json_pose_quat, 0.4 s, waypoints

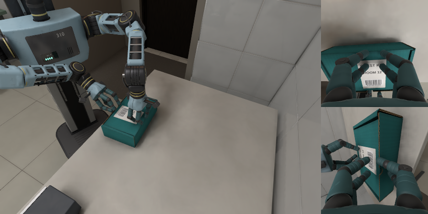R 465 77 90, 75 33 -58, -53 -24 -81, 12, tips 19 -17 131, 19 11 127, -19 41 133, -19 -17 131. L 591 131 91, 3 1 -100, 39 -92 0, 23, tips 18 20 131, 19 -20 131, -19 -21 131, -19 20 131. Base. Camera 1019 -145 684, -51 47 -72, 65 76 4
{"right": {"position": [0.465, 0.077, 0.090], "rotation": [0.383, -0.745, 0.484, -0.251], "gripper": 0.012, "thumb": [0.019, -0.017, 0.131], "index": [0.019, 0.011, 0.127], "middle": [-0.019, 0.041, 0.133], "ring": [-0.019, -0.017, 0.131]}, "left": {"position": [0.591, 0.131, 0.091], "rotation": [0.003, -0.980, -0.200, -0.014], "gripper": 0.023, "thumb": [0.018, 0.020, 0.131], "index": [0.019, -0.020, 0.131], "middle": [-0.019, -0.021, 0.131], "ring": [-0.019, 0.020, 0.131]}, "base": [0.000, 0.000, 0.000]}

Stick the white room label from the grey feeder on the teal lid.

{"right": {"position": [0.466, 0.076, 0.086], "rotation": [0.383, -0.746, 0.487, -0.246], "gripper": 0.066, "thumb": [0.019, -0.019, 0.131], "index": [0.019, 0.064, 0.129], "middle": [-0.019, 0.020, 0.131], "ring": [-0.019, -0.020, 0.131]}, "left": {"position": [0.592, 0.132, 0.088], "rotation": [0.004, -0.980, -0.200, -0.013], "thumb": [0.018, 0.020, 0.132], "index": [0.019, -0.019, 0.131], "middle": [-0.019, -0.020, 0.131], "ring": [-0.019, 0.019, 0.130]}}
